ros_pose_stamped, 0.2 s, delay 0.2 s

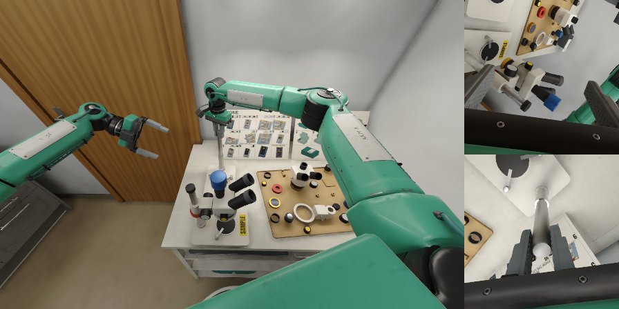R 727 -149 261, 0 0 -100, 78 63 0, 21. L 646 97 326, -29 -81 -50, 9 -55 83, 110. Base. Camera 137 -24 686, 70 -22 -68, -30 -95 0
right_pose: {position: {x: 0.7267, y: -0.1485, z: 0.2613}, orientation: {x: -0.429, y: -0.903, z: 0.001, w: 0.000}}
right_gripper: {position: 0.0213}
left_pose: {position: {x: 0.6460, y: 0.0965, z: 0.3264}, orientation: {x: 0.866, y: -0.032, z: -0.152, w: 0.475}}
left_gripper: {position: 0.1100}
base: {forward: 0.0000, left: 0.0000, turn_left: 0.000}

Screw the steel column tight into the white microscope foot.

right_pose: {position: {x: 0.7267, y: -0.1487, z: 0.2613}, orientation: {x: -0.745, y: -0.667, z: -0.001, w: -0.003}}
right_gripper: {position: 0.0166}
left_pose: {position: {x: 0.6461, y: 0.0963, z: 0.3266}, orientation: {x: 0.866, y: -0.032, z: -0.152, w: 0.475}}
